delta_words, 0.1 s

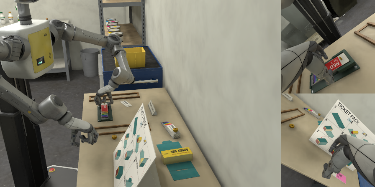R -260 719 1090, 1 100 -1, 99 -1 12, 28, tips 15 20 122, 17 82 123, 7 47 80, -11 43 71. L -248 809 1670, -1 100 0, 99 1 15, 25, tips 15 -22 123, 17 -79 124, 7 -47 73, -11 -45 65. Base. Camera 856, -1 40 92, 100 2 0

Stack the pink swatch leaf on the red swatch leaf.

R right 16 down 25 near 61 cw 1 open 1t500500500m500500500r500500500 L right 5 up 25 away 11 tipnear 1 tipright 3 open 3t499502500i500498500m500500506r500501505 B500500500
